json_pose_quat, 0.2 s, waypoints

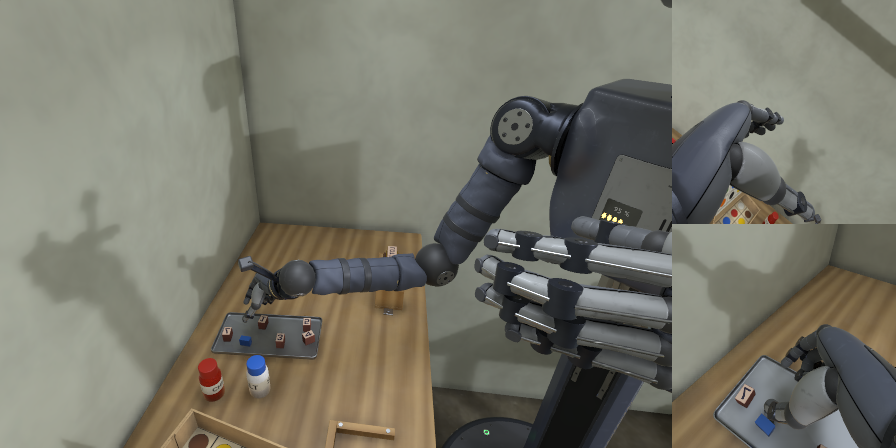R 519 -569 81, 49 -26 -83, -48 -88 -1, 28, tips 15 17 124, 15 76 126, 6 43 74, -10 41 66, -21 39 60. L 534 36 589, -2 -99 -14, -98 4 -21, 96, tips 15 12 123, 21 -106 124, 4 -106 125, -13 -107 122, -28 -104 102. Base. Camera 786 127 737, -52 -68 -51, -79 61 -1
{"right": {"position": [0.519, -0.569, 0.081], "rotation": [0.069, 0.926, -0.240, 0.282], "gripper": 0.028, "thumb": [0.015, 0.017, 0.124], "index": [0.015, 0.076, 0.126], "middle": [0.006, 0.043, 0.074], "ring": [-0.010, 0.041, 0.066], "little": [-0.021, 0.039, 0.060]}, "left": {"position": [0.534, 0.036, 0.589], "rotation": [0.416, 0.472, -0.591, 0.505], "gripper": 0.096, "thumb": [0.015, 0.012, 0.123], "index": [0.021, -0.106, 0.124], "middle": [0.004, -0.106, 0.125], "ring": [-0.013, -0.107, 0.122], "little": [-0.028, -0.104, 0.102]}, "base": [0.000, 0.000, 0.000]}

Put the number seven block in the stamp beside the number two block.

{"right": {"position": [0.557, -0.576, 0.061], "rotation": [0.084, 0.913, -0.292, 0.273], "middle": [0.006, 0.043, 0.073], "ring": [-0.010, 0.040, 0.066]}, "left": {"rotation": [0.416, 0.471, -0.592, 0.505]}}
